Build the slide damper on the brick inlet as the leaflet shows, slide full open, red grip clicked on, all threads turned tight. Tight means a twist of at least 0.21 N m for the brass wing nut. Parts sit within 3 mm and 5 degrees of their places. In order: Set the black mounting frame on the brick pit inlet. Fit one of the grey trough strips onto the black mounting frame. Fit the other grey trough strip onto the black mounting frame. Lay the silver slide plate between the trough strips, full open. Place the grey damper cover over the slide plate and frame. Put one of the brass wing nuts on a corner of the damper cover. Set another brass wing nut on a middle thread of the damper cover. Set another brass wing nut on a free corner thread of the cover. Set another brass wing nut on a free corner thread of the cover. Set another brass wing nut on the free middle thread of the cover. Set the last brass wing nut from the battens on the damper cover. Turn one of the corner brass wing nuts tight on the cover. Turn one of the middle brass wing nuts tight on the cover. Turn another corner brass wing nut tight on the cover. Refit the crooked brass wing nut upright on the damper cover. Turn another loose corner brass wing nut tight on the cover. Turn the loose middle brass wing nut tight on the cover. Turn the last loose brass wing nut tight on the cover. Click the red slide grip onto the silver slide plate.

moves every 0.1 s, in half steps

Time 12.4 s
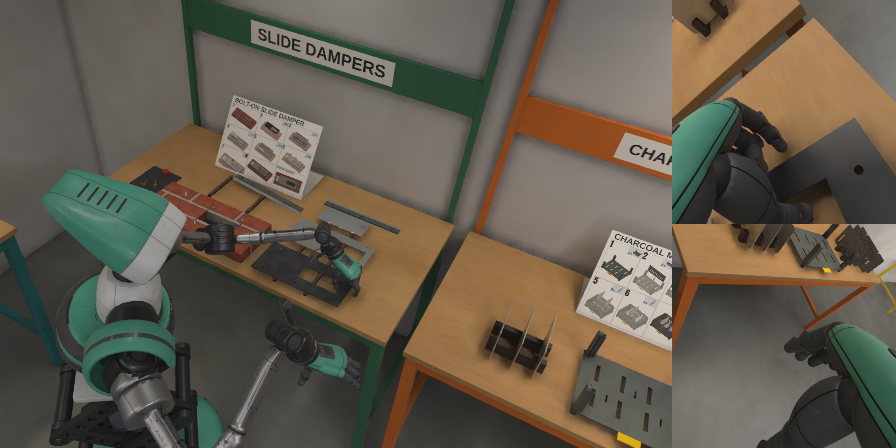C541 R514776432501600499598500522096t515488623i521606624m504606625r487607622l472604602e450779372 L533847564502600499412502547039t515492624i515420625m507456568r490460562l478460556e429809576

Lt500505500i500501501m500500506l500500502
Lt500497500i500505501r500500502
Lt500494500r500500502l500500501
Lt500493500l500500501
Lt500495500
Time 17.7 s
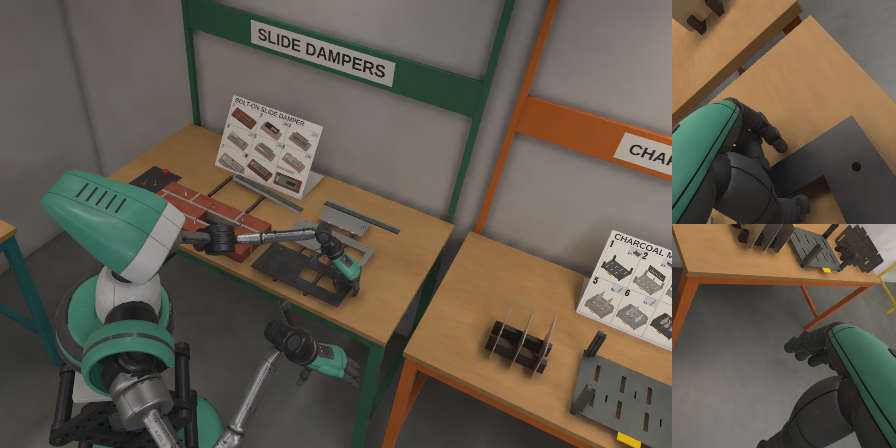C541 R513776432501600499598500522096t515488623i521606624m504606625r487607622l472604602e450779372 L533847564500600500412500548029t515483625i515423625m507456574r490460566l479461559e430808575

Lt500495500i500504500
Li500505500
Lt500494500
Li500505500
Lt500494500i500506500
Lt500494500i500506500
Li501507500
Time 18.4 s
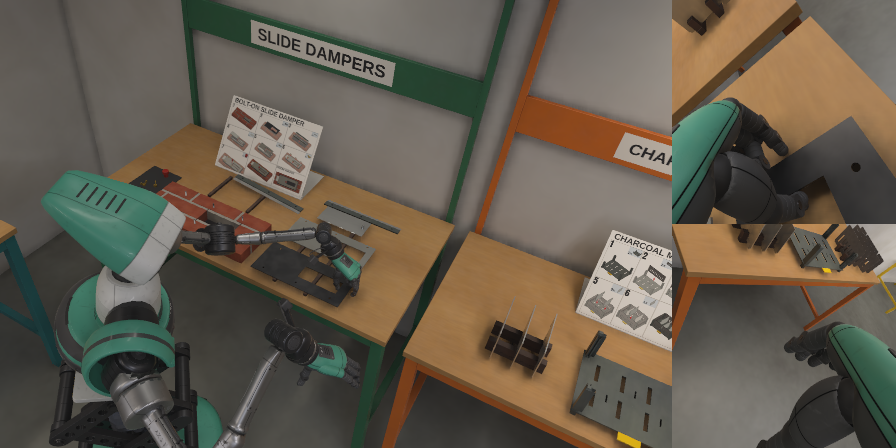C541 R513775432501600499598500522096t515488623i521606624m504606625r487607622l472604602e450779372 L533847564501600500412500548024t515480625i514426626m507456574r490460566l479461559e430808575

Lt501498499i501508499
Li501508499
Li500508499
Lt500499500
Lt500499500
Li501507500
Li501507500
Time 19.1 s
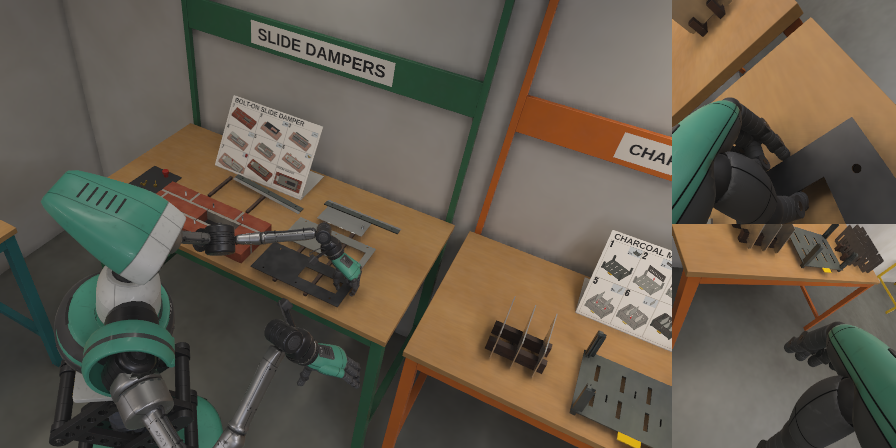C541 R513775432501600499598500522096t515488623i521606624m504606625r487607622l472604602e450779372 L533847564501600500412501548022t515481625i514432626m507456574r490460566l479461559e430809575

Li501507500
Li501509499
Li501510499
Li501511499
Li501512499
L495516502501500504500i502513499
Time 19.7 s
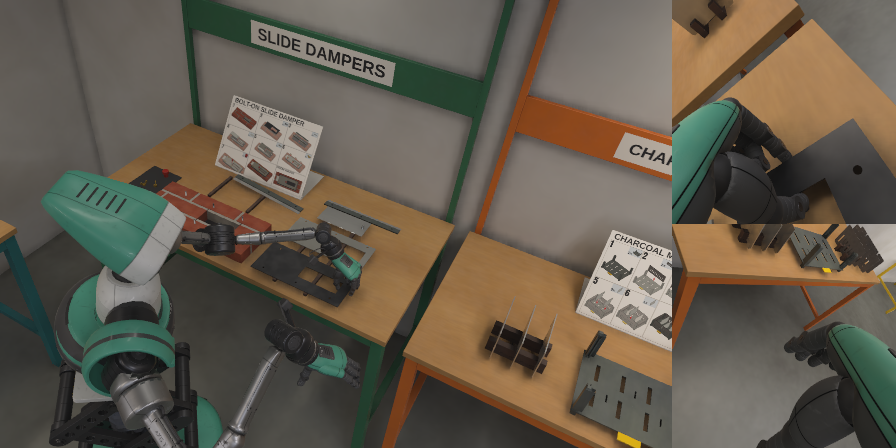C541 R513775432501600499598500522096t515488623i521606624m504606625r487607622l472604602e450779372 L533847564502600500412502548021t515482625i515435628m507456574r490460566l479461559e430809575

Li502514498
Lt500493499i502513496
Lt501488498i503516494m500500498r500500498l500499498
L494514504t501483497i503520493m500500497r500500497l501500497
Li503518494m500500497l501500497
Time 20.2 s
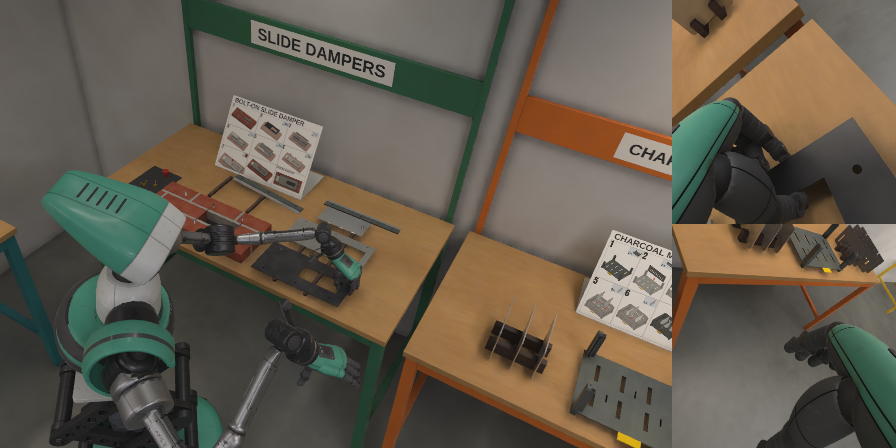C541 R513776432501600499598500522096t515488623i521606624m504606625r487607622l472604602e450779372 L533847564502600499412502548017t515480624i515440627m507456572r490460564l479461558e430809575

Lm500500497r500500497l501500498
Lm500500497r500500497l500500498
Li503518494m500500497l500500498
Lm500500497r500500497l500500498
L502500501500500500500
Lm500500497r500499497l500499498
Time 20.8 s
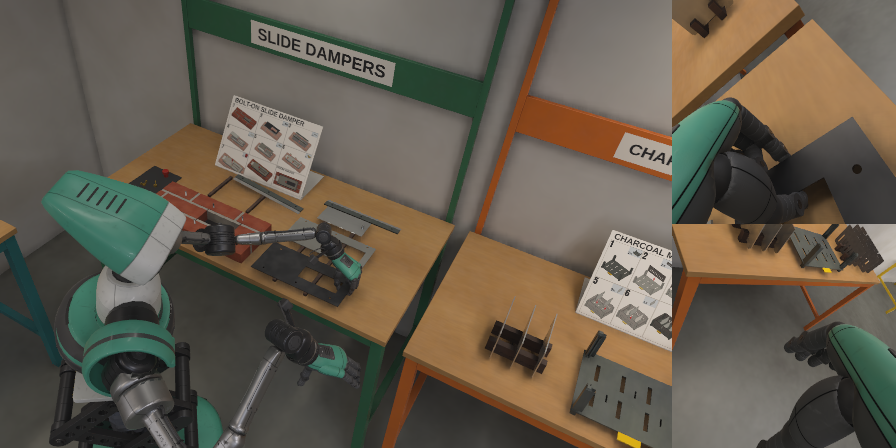C541 R514776432501600499598500522096t515488623i521606624m504606625r487607622l472604602e450779372 L534847564502600499412502548016t515480624i516441626m507456567r490460559l479461554e430809575

L499500502
Li502515495m500500497l500499498
L500498500500500500500m500499498r499499499
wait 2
Lt502486497i503515495m500500499r500499499l500499499
Li502514495
Lt501493499i501507498
Lt499500500i499500500m500500501r500501501l500501501
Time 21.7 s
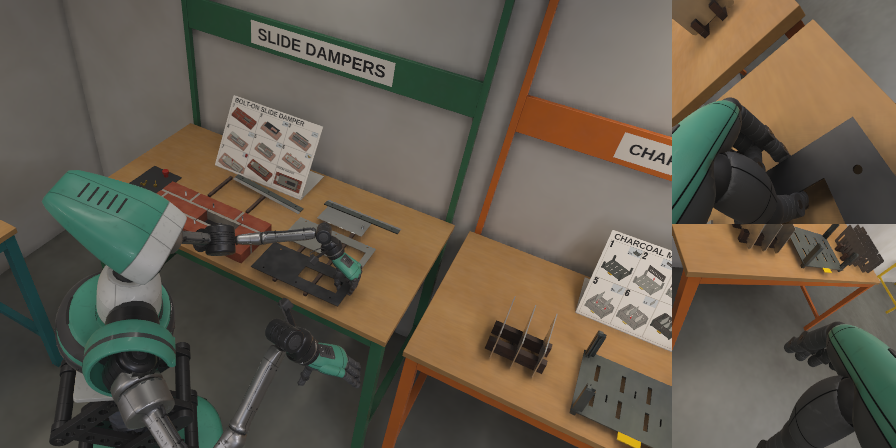C541 R514776432500600499598500522096t515488623i521606624m504606625r487607622l472604602e450779372 L534847564502600499412502548016t515480624i516442626m507455563r490458556l478458551e430809575

Lt500501500i500498500
Lt500501500i500498500
Lt500501500i500498500
Lt500502500i500498500
Lt500507500i499488499m500502503r500500503l501500502
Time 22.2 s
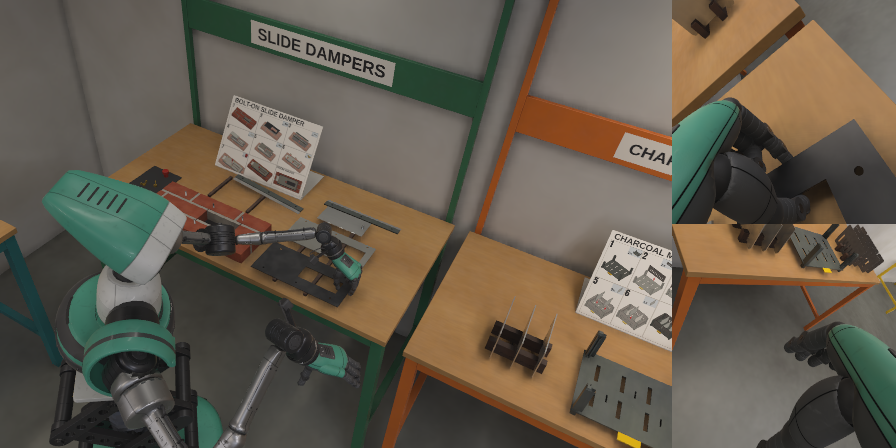C541 R514776432501600499598500522096t515488623i521606624m504606625r487607622l472604602e450779372 L534847564502600499412503548023t515484625i515438627m507455564r490459557l478460552e430809575

Lt500510499i499483498m500500504l501501505
Lt500506500i500487499m499501507
Lt500500499m499500506r500499504
Lt500496500i500499500m500500505r500500504l500500502
Lt500495500i500501500m500500503r500499503
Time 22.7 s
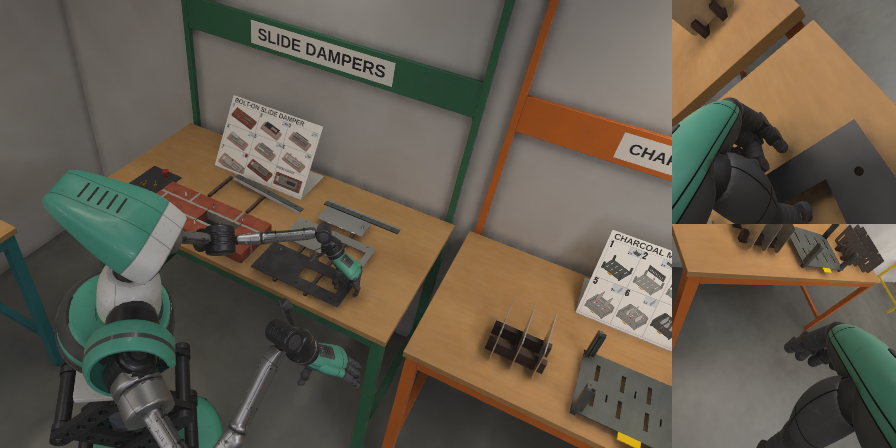C541 R514776432500600499598500522096t515488623i521606624m504606625r487607622l472604602e450779372 L534847564502600499412502548034t515489624i515423625m506456572r490459563l478461557e430809575

Lt500495500m500500502r500500502l500500502
Lt500495500r500500502
Lt500496500
Lr500501501l501500501
L497496501501500503500
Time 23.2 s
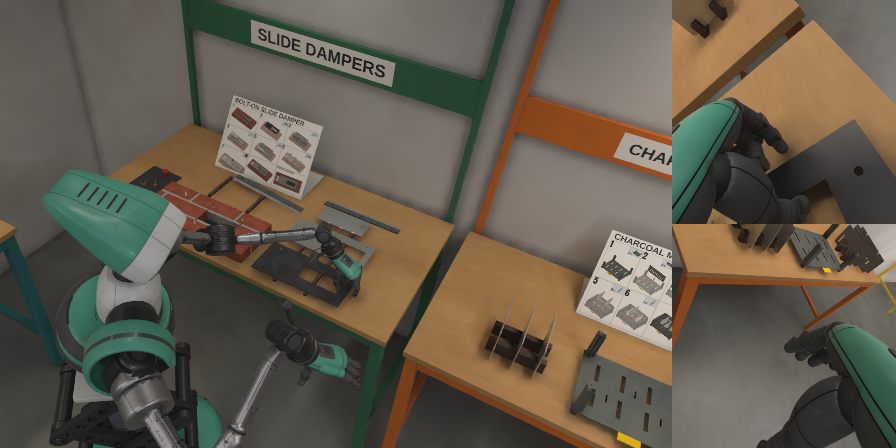C541 R514776432501600499598500522096t515488623i521606624m504606625r487607622l472604602e450779372 L534847564502600499412502548029t515484624i515424625m506456574r490459566l479461559e430809575

L495488502502500505500
L495460502
L497426501
L499404502
L500400500
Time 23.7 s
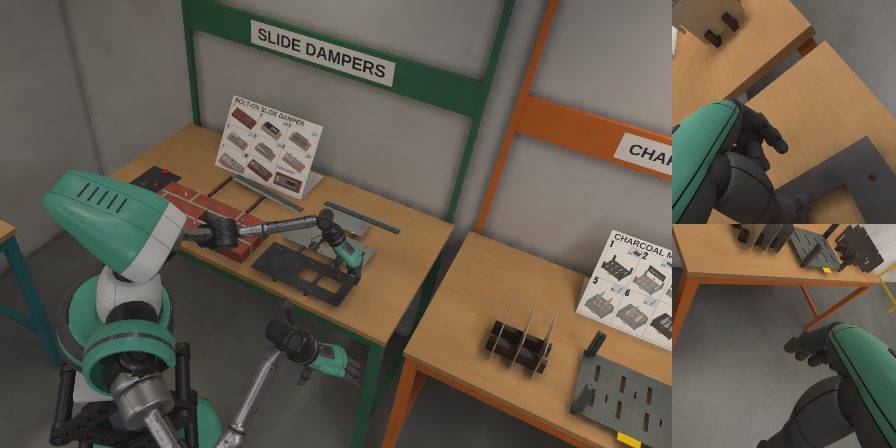C541 R514776432501600499598500522096t515488623i521606624m504606625r487607622l472604602e450779372 L533831565500600500412500548028t515483624i515424625m506456574r490460566l479461560e432804577

L500416500
L500440500
L500468500
hold
L500498500
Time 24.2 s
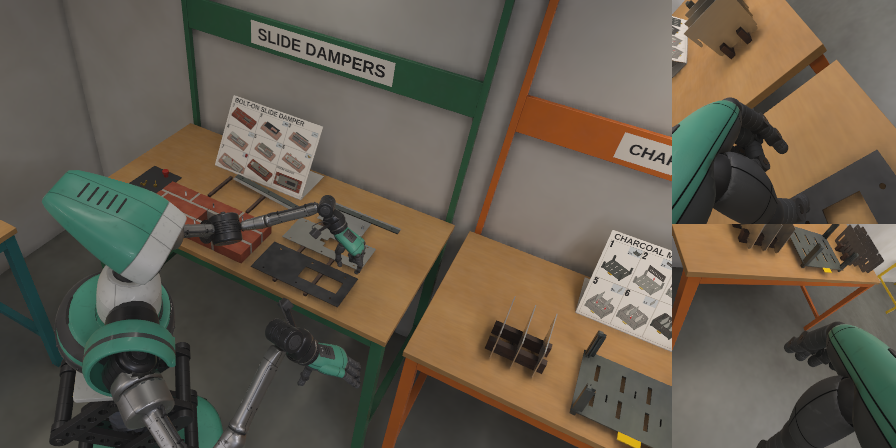C541 R514776432500600499598500522096t515488623i521606624m504606625r487607622l472604602e450779372 L533820565500600500412500548028t515483624i515424625m506456574r490460566l479461560e434799578

hold
Lt500501500i500499500
L498508499
L498522499
L497546501i500499500
L499568502
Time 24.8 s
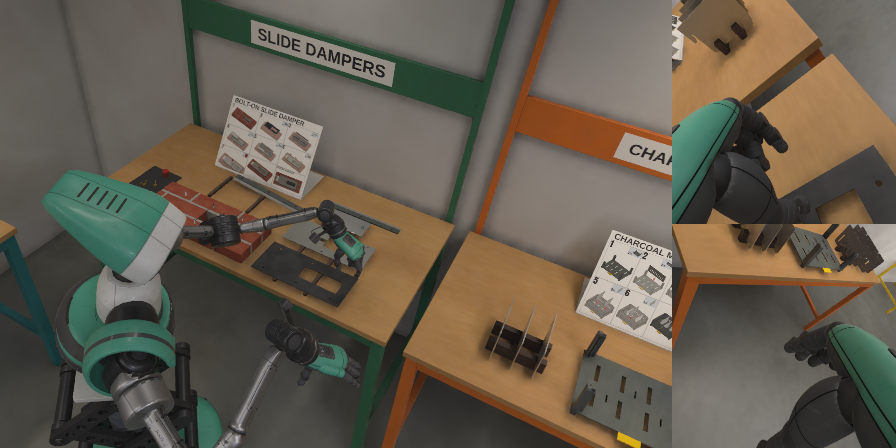C541 R514776432501600499598500522096t515488623i521606624m504606625r487607622l472604602e450779372 L532827565500600500412500548029t515484624i515423625m506456574r490460566l479461560e433801578

L497570501
L498552499
L500528500
L500510500
hold
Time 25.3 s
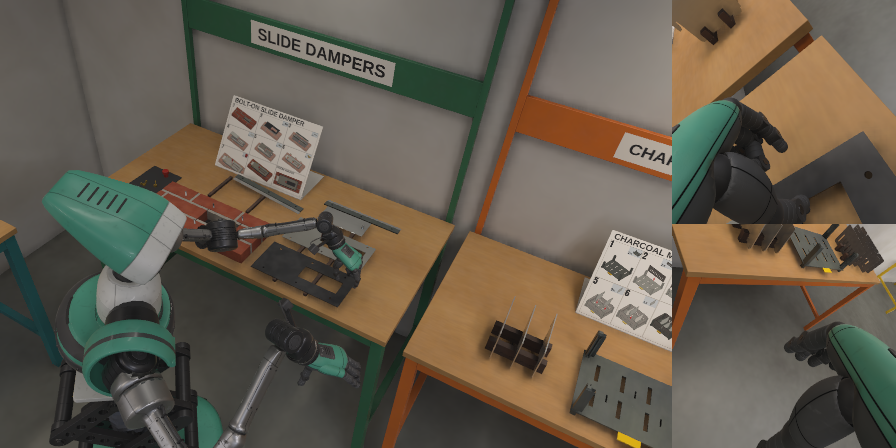C541 R514776432501600499598500522096t515488623i521606624m504606625r487607622l472604602e450779372 L532836565500600500412500548029t515484624i515422625m506456574r490460566l479461560e431805577

hold
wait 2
L500512500
L500526500
L499542497
L501546498
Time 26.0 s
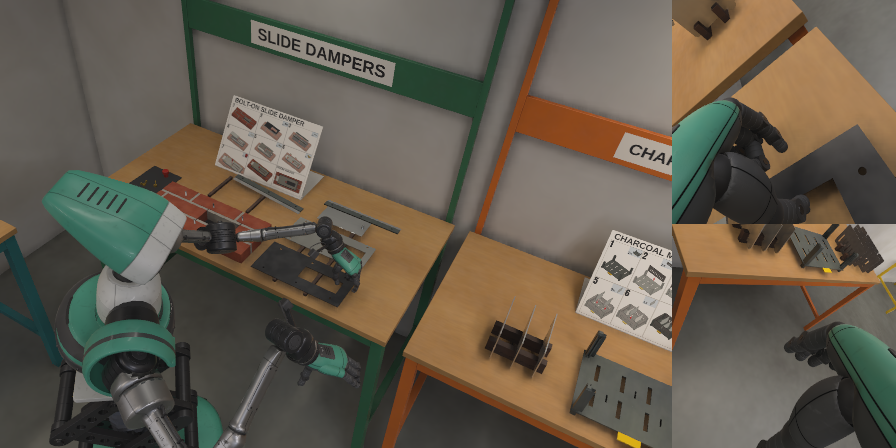C541 R514776432500600499598500522096t515488623i521606624m504606625r487607622l472604602e450779372 L532843564500600500412500548029t515484624i515422625m506456574r490460566l479461560e430807576

L500540500
L500530500
L498522499
L498520499
hold
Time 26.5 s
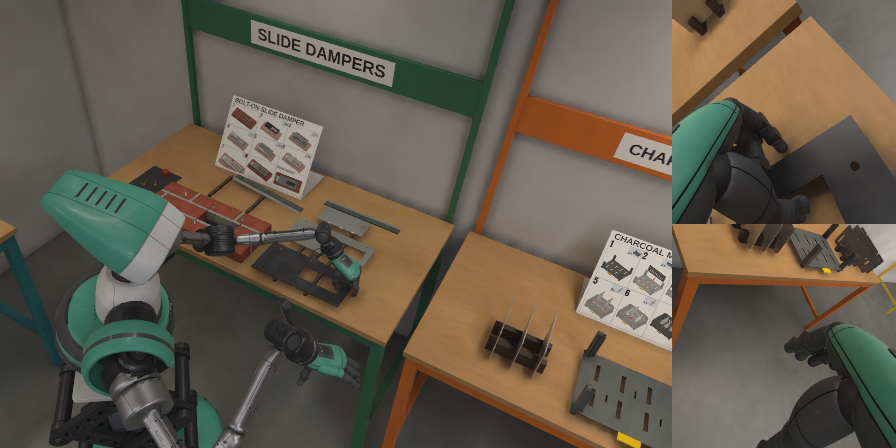C541 R513775432501600499598499522096t515488623i521606624m504606625r487607622l472604602e450779372 L533847564501600500412501548029t515484624i515423625m506456574r490460566l479461560e430809575

hold
Lt500501501
Li500498501
hold
L500510500
L500502500t500497500i500502500
L500500500t500495500i500506500
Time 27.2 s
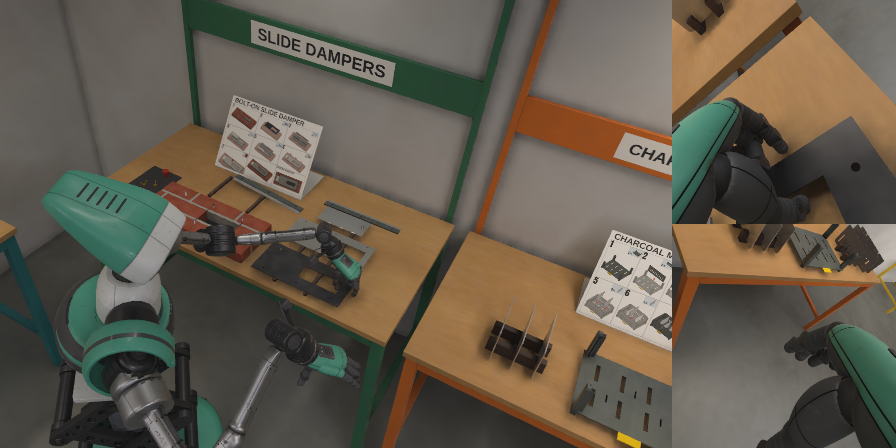C541 R514776432501600499598500522096t515488623i521606624m504606625r487607622l472604602e450779372 L533847564500600500412500548028t515483625i515424626m506456574r490460566l479461560e430809575

hold
Lt500495500i500506500
Lt500500499i500507500
Li500507500
Lt500501500i500507500
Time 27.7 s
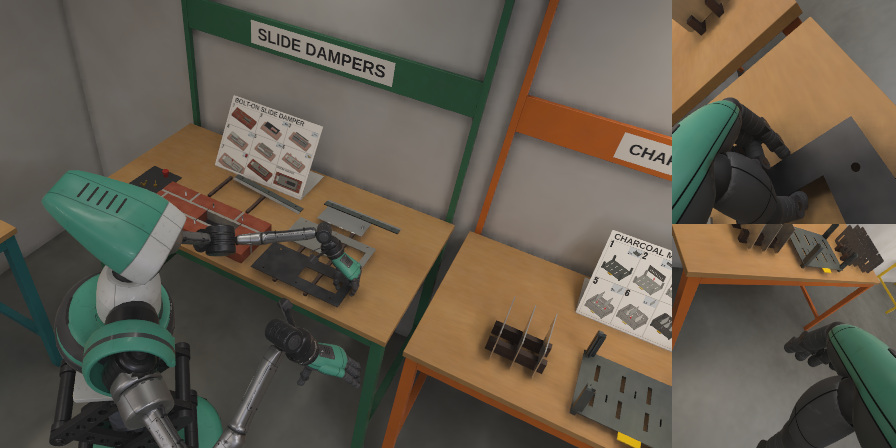C541 R514775432501600499598500522096t515488623i521606624m504606625r487607622l472604602e450779372 L533847564500600500412500548022t515481624i515431626m506456574r490460566l479461560e430809575

Li500508499
Li501508499
Li501507500
Lt501496499i501504499
Lt501491498i501508497m500500499r500500498l500500499
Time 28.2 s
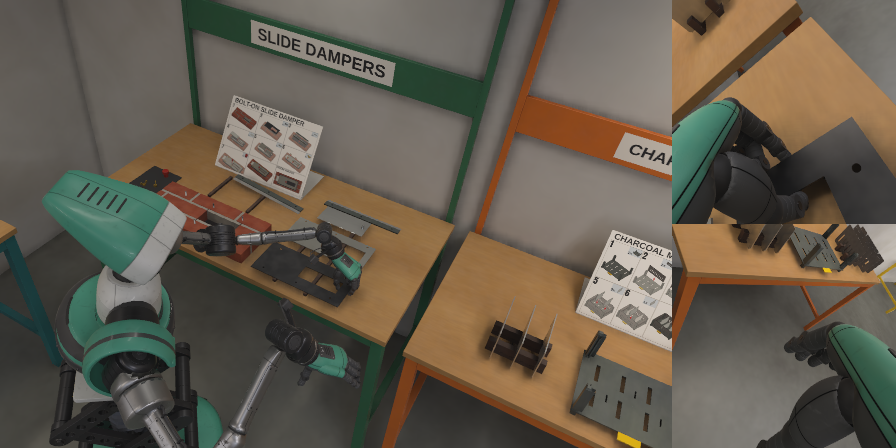C541 R514776432501600499598500522096t515488623i521606624m504606625r487607622l472604602e450779372 L533847564500600500412500548019t515480624i515437626m506456574r490460566l479461560e430809575

Lt501486497i502513495m500500497r500500497l500500497
hold
Lm500500497r500500497l501500497
Lt501488498m500500497r500500497
Lm500500497l501500498
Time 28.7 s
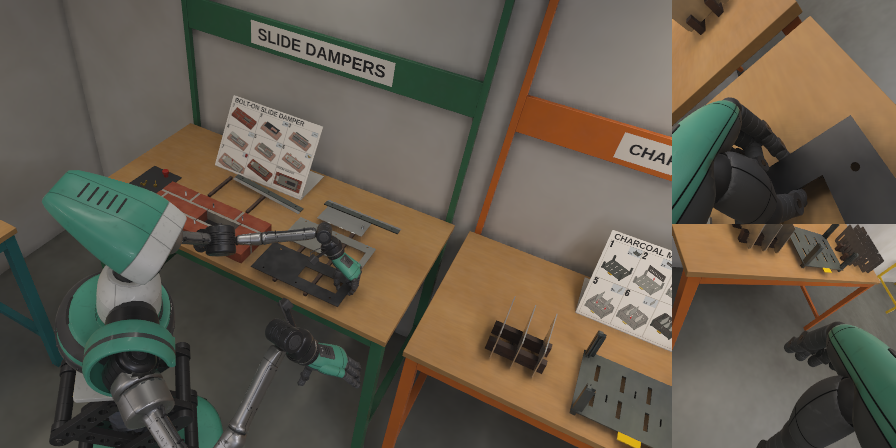C541 R514776432501600499598500522096t515488623i521606624m504606625r487607622l472604602e450779372 L533847564500600500412500548016t515478624i515438625m506456569r490460561l479461555e430809575

Lm500500497r500500497l500500498
hold
Lt501486497i503515495m500500497r500499497l500500498
L494494498499500497500t501484497i503517495m500500497l500499498
L491484497498500495500t501484496i503517494m500500497
L491470497495500490500t501486497m500499497r499499499l500499499
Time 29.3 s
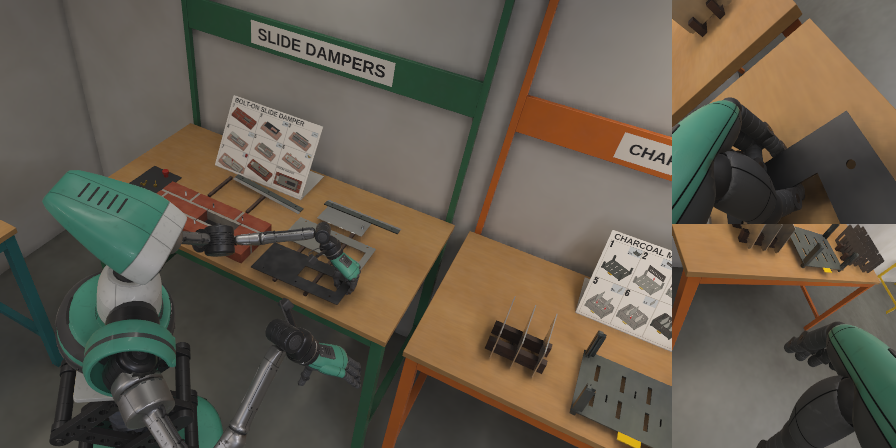C541 R514776432500600499598500522096t515488623i521606624m504606625r487607622l472604602e450779372 L532846564502600499412502548007t515472623i517444623m506456565r491459558l479460552e428810576

L489458501493500485500i501512496r499499499l500499499
L485436506487500476500i501511497
L482416511483500471500t501489497r500499499l500499499
L476404515481500468500t501489497i502510497
L469400517481500468500e451510532
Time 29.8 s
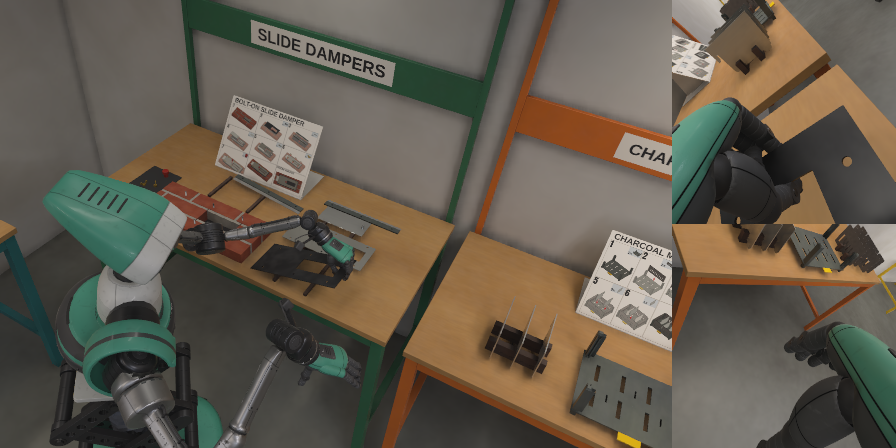C541 R514776432500600499598500522096t515488623i521606624m504606625r487607622l472604602e450779372 L529829565523596488415526546001t516467622i517447623m506455562r490458556l478458551e419814582

L464400519481500468500e447510530
L459406522481500468500t501490497i501511496r500499500
L454410524481502468500
L448414529481502468500
L442418533481500468500
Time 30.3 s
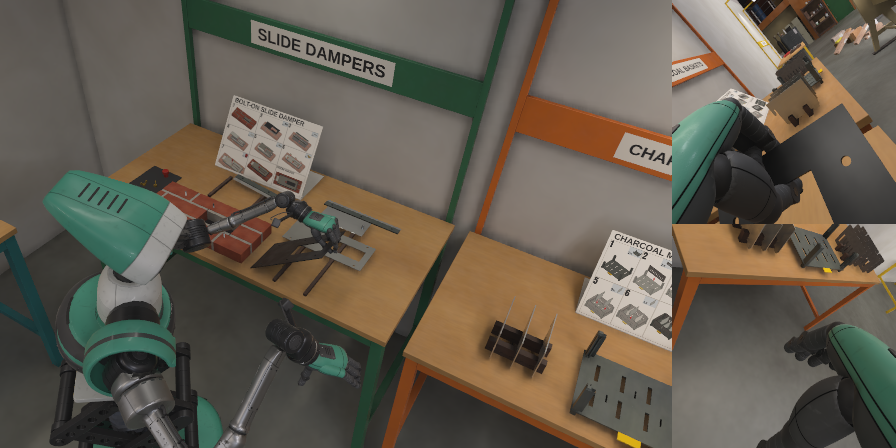C541 R514776432500600499598500522096t515488623i521606624m504606625r487607622l472604602e451779372 L519804571550582473428557540000t516467622i517449623m506455562r490457556l478458551e405817588

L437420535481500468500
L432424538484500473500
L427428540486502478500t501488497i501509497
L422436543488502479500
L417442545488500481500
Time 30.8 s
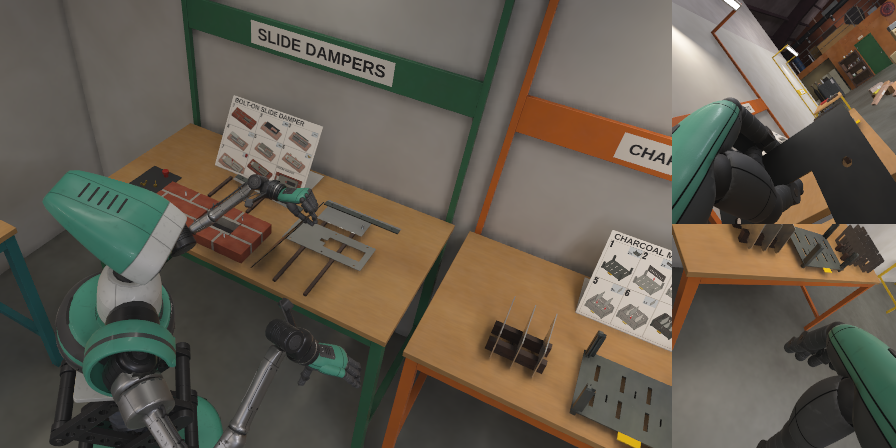C541 R514776432500600499598500522096t515488623i521606624m504606625r487607622l472604602e451779372 L501784581569563463445578530001t516468623i517449624m506455562r490457556l478458551e391822587

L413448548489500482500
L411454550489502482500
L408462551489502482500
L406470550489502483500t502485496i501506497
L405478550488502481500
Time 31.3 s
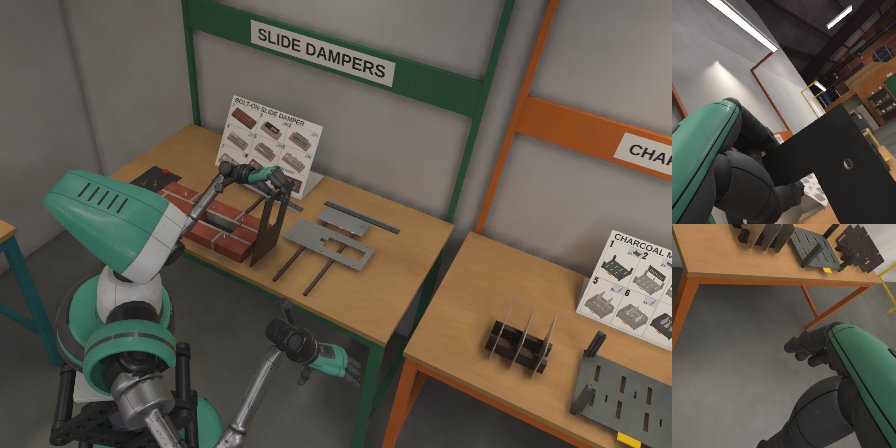C541 R514776432500600499598500522096t515488623i521606624m504606625r487607622l472604602e451779372 L477773594579545458460589522001t516470623i517452623m506455562r490457556l478458551e383828582

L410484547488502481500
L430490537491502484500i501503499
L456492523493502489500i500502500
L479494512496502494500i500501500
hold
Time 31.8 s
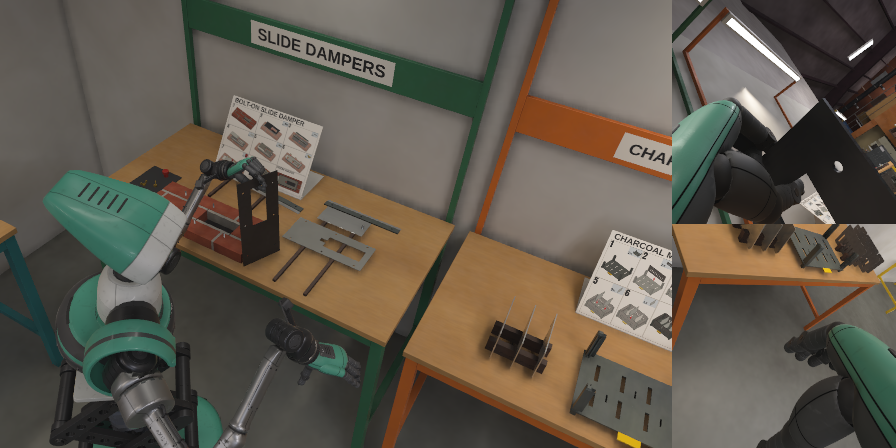C541 R514776432500600499598500522096t515488623i521606624m504606625r487607622l472604602e451779372 L462770602584530455473595515000t516469623i517452622m506455562r490457556l478458551e381832576

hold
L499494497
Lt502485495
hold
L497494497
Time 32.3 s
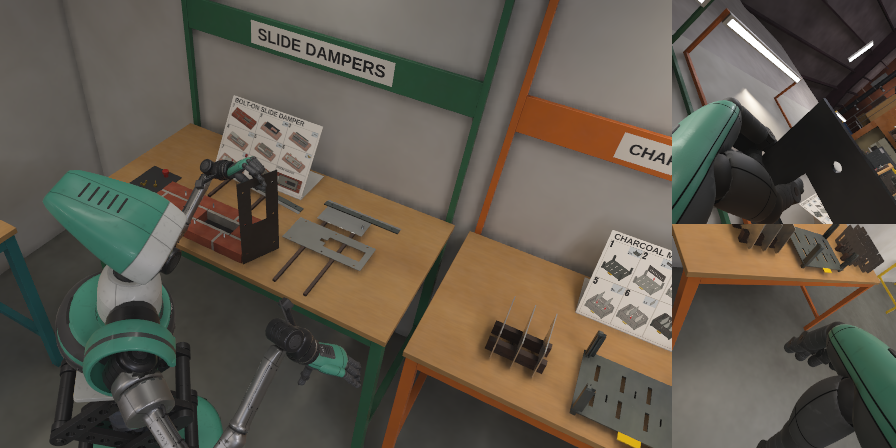C541 R514776432500600499598500522096t515488623i521606624m504606625r487607622l472604602e451779372 L462770602584530454473595515000t516467623i517452622m506455563r490457556l478458551e382832576

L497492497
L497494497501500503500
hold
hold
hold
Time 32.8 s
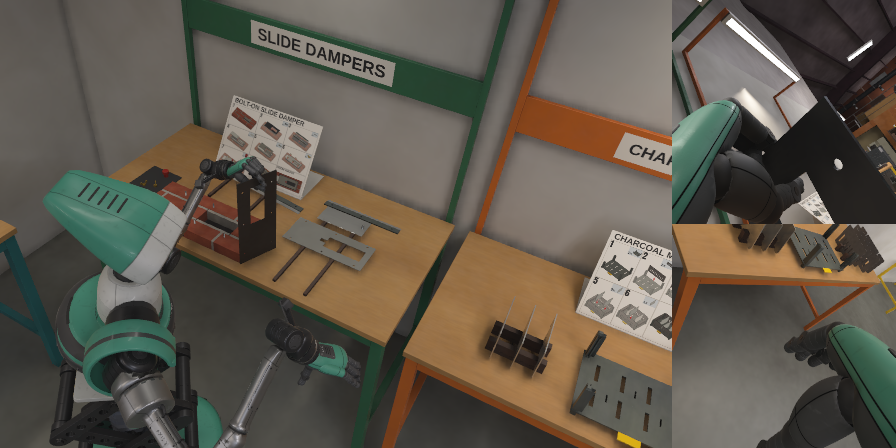C541 R514776432500600499598500522096t515488623i521606624m504606625r487607622l472604602e451779372 L462770602583531454473595515000t517468623i517452623m506455562r490457556l478458551e381831577

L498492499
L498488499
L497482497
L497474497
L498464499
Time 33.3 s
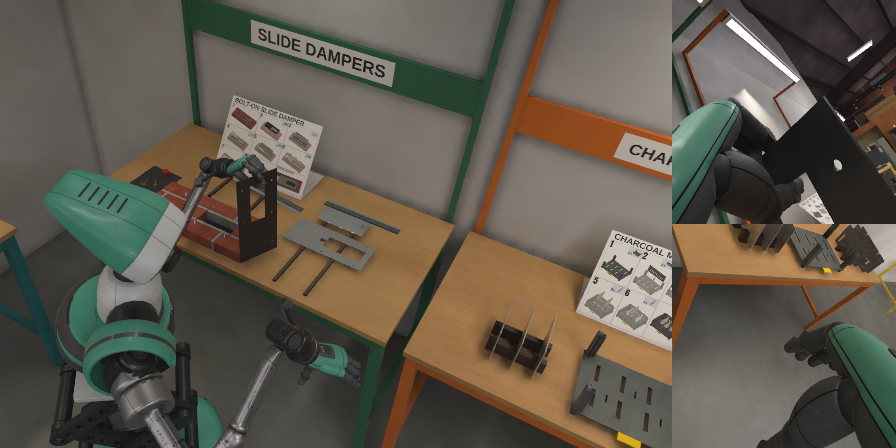C541 R514776432500600499598500522096t515488623i521606624m504606625r487607622l472604602e451779372 L462768602583531454473595515000t517468623i517452623m506455563r490457556l478458551e382831578

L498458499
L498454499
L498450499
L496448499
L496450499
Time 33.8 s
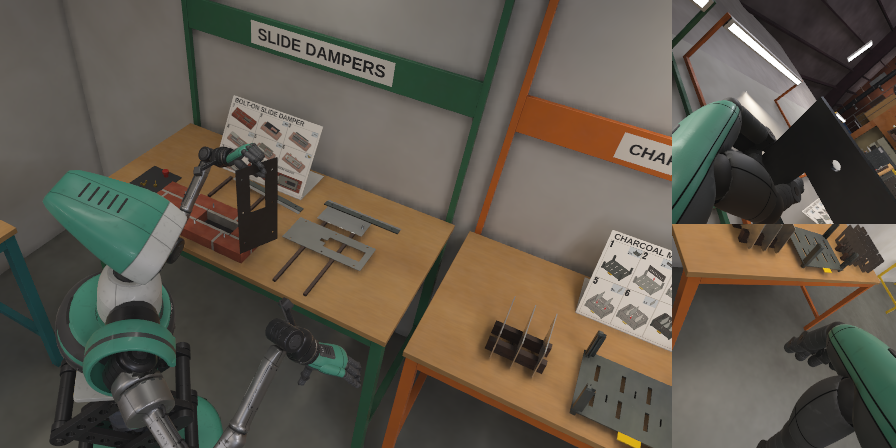C541 R514776432500600499598500522096t515488623i521606624m504606625r487607622l472604602e451779372 L462758602583531454473595515000t517467623i517452623m506455563r490457556l478458551e383826584

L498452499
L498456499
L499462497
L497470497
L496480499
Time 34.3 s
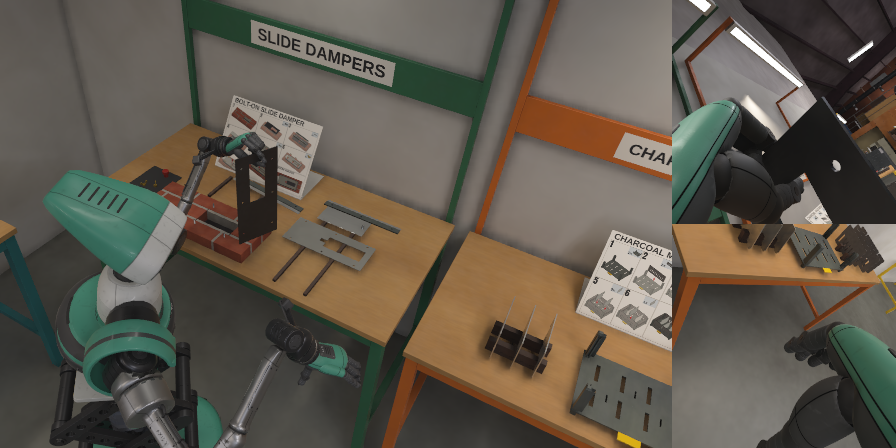C541 R514776432500600499598500522096t515488623i521606624m504606625r487607622l472604602e451779372 L462747602583531454473595515000t517467622i517452623m506455563r490457556l478458551e385821590

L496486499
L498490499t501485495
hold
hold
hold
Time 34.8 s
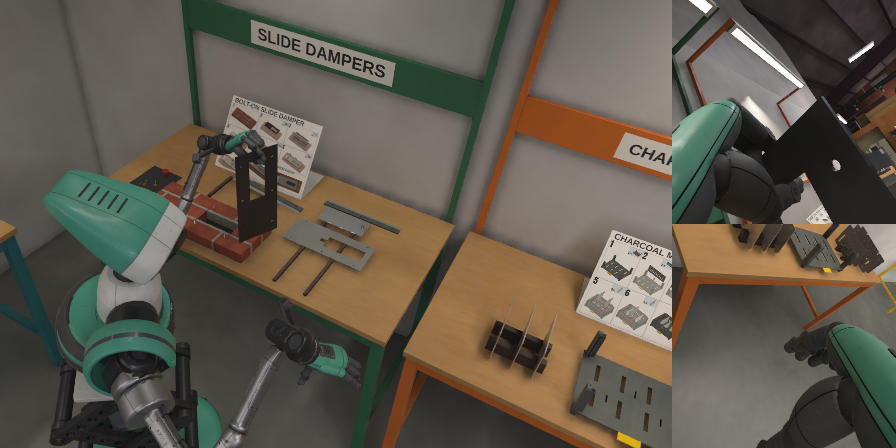C541 R514776432500600499598500522096t515488623i521606624m504606625r487607622l472604602e451779372 L462746602583531454473595515000t517467622i517452623m506455563r490457556l478458551e385820590

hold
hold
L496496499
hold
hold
